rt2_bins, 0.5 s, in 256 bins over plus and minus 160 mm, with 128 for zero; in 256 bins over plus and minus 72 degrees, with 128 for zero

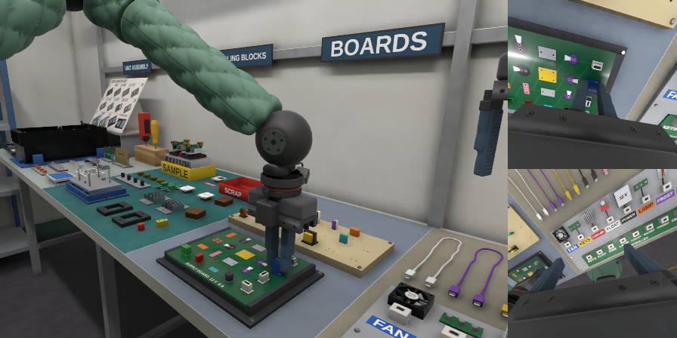R 740 8 231, 0 0 -100, 0 -100 0, 110. L 614 293 31, 0 0 -100, 28 -96 0, 19. Camera 332 -116 308, 48 85 -23, 87 -49 1

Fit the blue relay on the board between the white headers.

0 128 128 128 128 128 128 0 128 128 124 128 128 128 255
